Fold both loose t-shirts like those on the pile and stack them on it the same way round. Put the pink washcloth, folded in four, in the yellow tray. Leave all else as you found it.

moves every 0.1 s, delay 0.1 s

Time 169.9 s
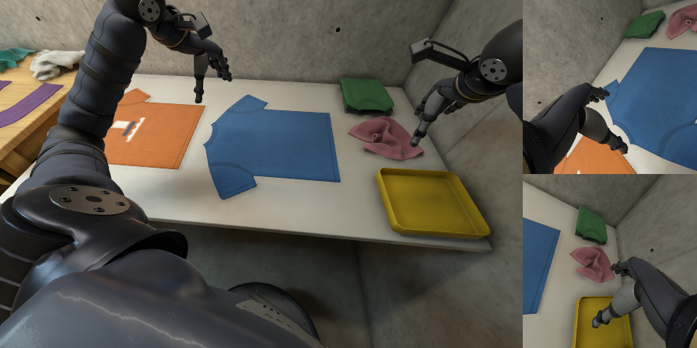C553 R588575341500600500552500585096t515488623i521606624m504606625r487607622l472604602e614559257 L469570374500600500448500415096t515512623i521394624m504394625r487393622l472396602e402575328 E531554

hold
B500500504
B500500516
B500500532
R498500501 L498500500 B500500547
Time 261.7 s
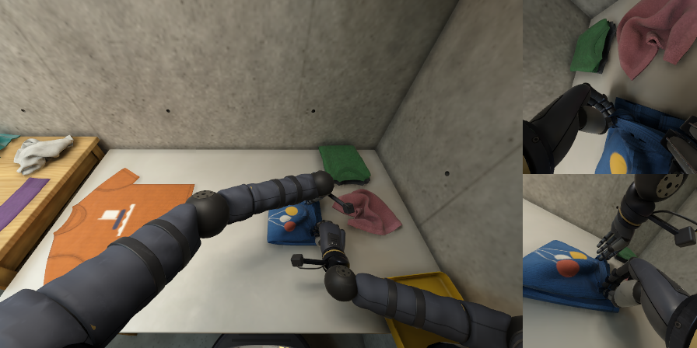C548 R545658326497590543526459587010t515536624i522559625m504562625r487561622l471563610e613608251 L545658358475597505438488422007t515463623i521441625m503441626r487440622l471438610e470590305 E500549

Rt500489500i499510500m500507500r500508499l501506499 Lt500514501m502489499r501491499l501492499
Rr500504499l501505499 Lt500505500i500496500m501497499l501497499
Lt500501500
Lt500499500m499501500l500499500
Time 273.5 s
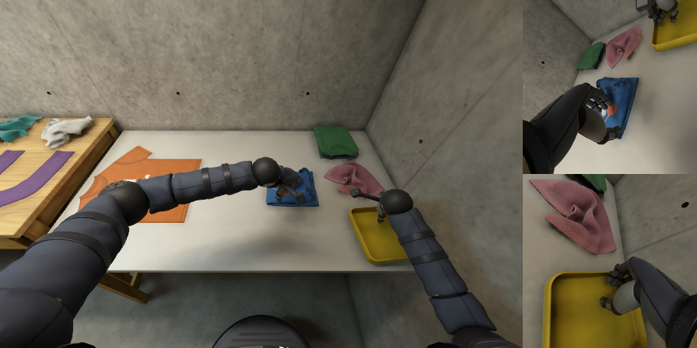C548 R606658343518598489553500585039t515520625i521574625m504574625r487574622l472576609e599620248 L520640355495600505430500428057t515489624i521417625m503417625r488419622l472414609e429588311 E500549

R499486496 L507504514499496499500
R499486497500498500500 L507505516499495498500
R498485497500497500500 L508506517499494498500
R497484496500495499500 L509507518499492499500
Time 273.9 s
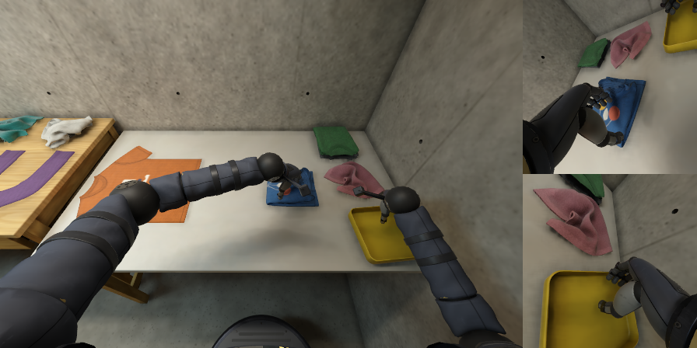C548 R605652341518598490551500586045t515517625i521577625m504577625r487577622l472579609e601618247 L523642361496600503435500424065t515494624i521413625m503413625r488413622l472411609e435589311 E500549

R495484496501494499500 L511507520500491499500
R494484495501493498500 L512508522500490499500
R492483495502491497500 L512510524500489498500
R490482496502490497500 L513511525499487498500e533493501
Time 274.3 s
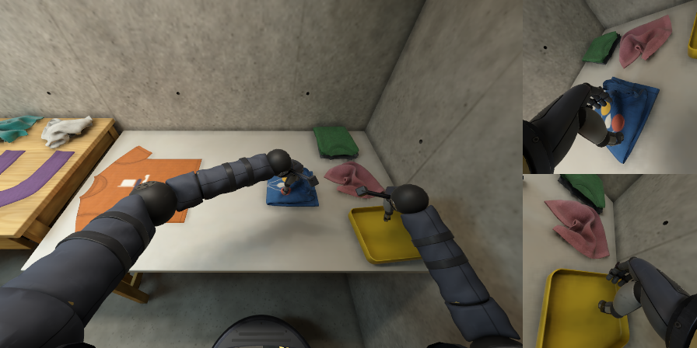C548 R603645339522597493542497591045t515517625i521577625m504577625r487577622l472579609e604616244 L528646370498600501447500416065t515494624i521413625m503413625r488413622l472411609e447589311 E500549

R490481496503489497500e512491493 L515512527499486498500e541487501
R490483495503489497500e512491492 L515510527500486499500e545488497
R494490497502493498500e507495495 L509507516501491499500
R498497499e502498499 L503502505
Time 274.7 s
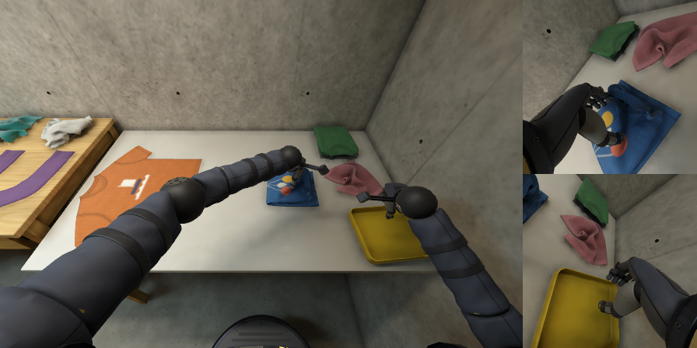C548 R599637338527596501527492596045t515517625i521577625m504577625r487577622l472579609e608613241 L534651381500600499464499407065t515494624i521413625m503413625r488413622l472411609e463585310 E500549

R498499500
hold
hold
hold
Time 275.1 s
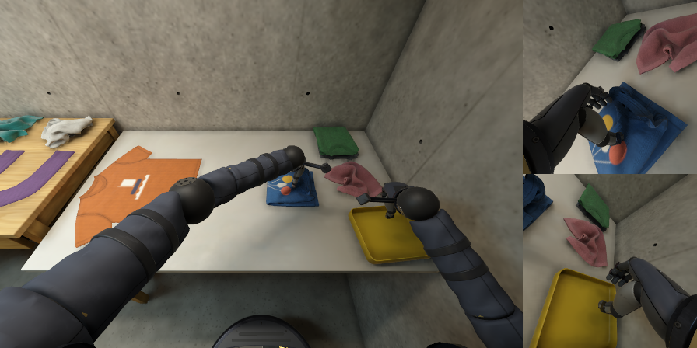C548 R599637338527596501526491596045t515517625i521577625m504577625r487577622l472579609e608613241 L535651382501600500465500406065t515494624i521413625m503413625r488413622l472411609e463585310 E500549

R501501499
R501500499 L501500500
hold
R500500500
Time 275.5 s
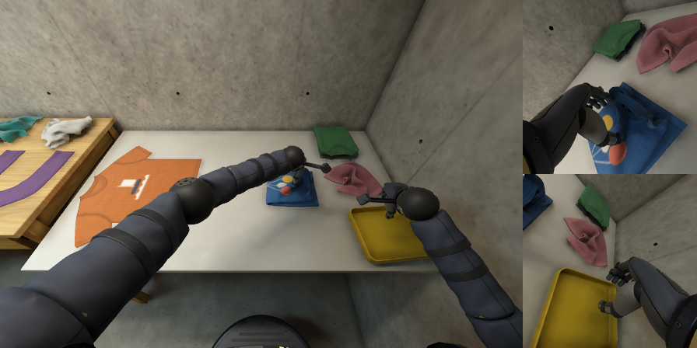C548 R599637338527596501527491596045t515517625i521577625m504577625r487577622l472579609e608613241 L535651382500600500465500406065t515494624i521413625m503413625r488413622l472411609e463585310 E500549

hold
hold
R490498505501498499500t500507500i500495500m500492500r500495500l500495500 L485496490t500490500i500509500m501508500r500508500l500508500
R480497509501496499500m500490500 L470493480501501500500t500487500i500512500m501512500r500512500l500512500
